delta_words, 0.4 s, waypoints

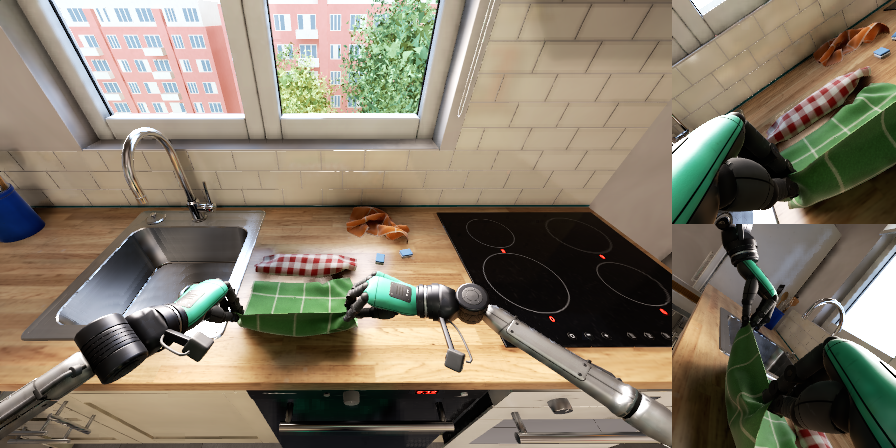R 33 474 290, -59 79 16, -76 -62 20, 0, tips 16 47 124, 28 51 126, 4 49 127, -13 47 122, -27 49 110. L -206 474 289, 21 95 23, -17 27 -95, 0, tips 13 -40 126, 20 -51 126, 3 -50 126, -12 -47 122, -28 -49 110. Base. Head 0 39. Camera 733, 0 63 77, 100 0 0

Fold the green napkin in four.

R down 11 near 12 tipaway 0t502524489i491485494m501491495l500500500 L down 10 near 13 tipnear 1t504471489i500517493m501508496r500500500l501499500 E501500
